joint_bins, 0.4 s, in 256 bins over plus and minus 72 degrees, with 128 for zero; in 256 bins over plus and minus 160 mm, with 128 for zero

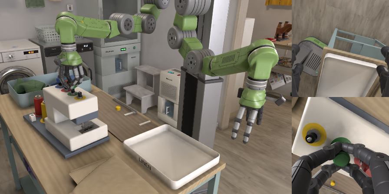R joints -32 42 40 19 136 125 -155, 581 120 1045, 0 0 -100, 80 -59 0, 0, tips 19 -3 146, 18 10 145, -18 6 147, -18 -6 146. L joints 95 -21 74 61 117 151 -125, 46 587 998, 0 0 -100, 84 55 0, 126, tips 18 74 147, 18 -74 147, -18 -74 147, -18 74 147. Torso joints 801. Base. Camera 619 1169 1422, -31 -87 -39, -94 33 1

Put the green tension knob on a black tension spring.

128 130 116 143 124 136 207 0 128 129 128 128 128 128 128 128 128 128 128 128 128 128 128 128 128 128 128 255 128 128 128 128 128 128 128 128 128 128 128 128 128 128 128 128
